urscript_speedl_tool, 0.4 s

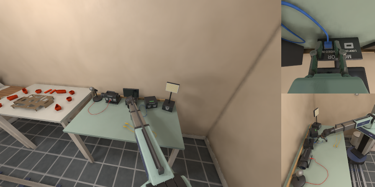R -90 779 894, 7 79 61, -99 0 12, 34. Base. Camera 819, 0 57 82, 100 0 0

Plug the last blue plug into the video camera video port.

speedl(in_tool([0.026, -0.018, -0.146, -0.28, 0.00, -0.37]), a=5)
rq_move(164)
set_base([0.000, 0.000, 0.000])
